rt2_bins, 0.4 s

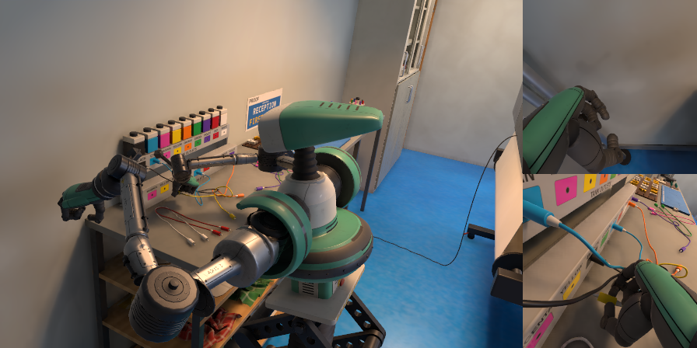R 628 -203 39, 36 0 -93, 3 -100 1, 1, tips 17 36 106, 18 58 108, 6 45 62, -10 44 55, -22 42 50. L 489 339 224, 24 -11 -96, -89 -42 -17, 13, tips 17 -27 107, 17 -67 108, 6 -44 74, -10 -40 66, -21 -39 60. Base. Camera -269 937 756, 40 -83 -39, -88 -47 9

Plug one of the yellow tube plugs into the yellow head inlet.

0 147 131 128 128 129 121 255 128 131 126 129 126 127 128 128 129 128 128 128 128 128 128 128 128 128 128 128 128 221 128 128 128 128 128 128 128 128 128 128 128 128 128 128 128 128 128 128
